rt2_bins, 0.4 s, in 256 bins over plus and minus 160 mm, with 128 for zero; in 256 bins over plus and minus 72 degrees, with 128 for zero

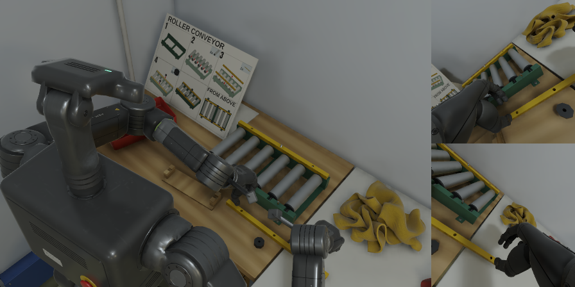R 331 -377 76, 0 0 -100, 99 -17 0, 28, tips 15 26 124, 24 69 125, 6 68 125, -10 40 66, -21 39 59. L 372 -142 77, 0 0 -100, -99 17 0, 28, tips 15 -26 124, 23 -68 126, 6 -68 125, -10 -40 66, -21 -39 60. Base. Camera -247 -435 1026, 58 36 -73, 54 -84 1

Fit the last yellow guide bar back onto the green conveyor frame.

0 127 126 115 128 128 128 181 128 128 128 128 128 128 128 128 128 128 128 128 128 128 128 127 126 114 128 128 128 182 128 128 128 128 128 128 128 128 128 128 128 128 128 128 128 128 128 128
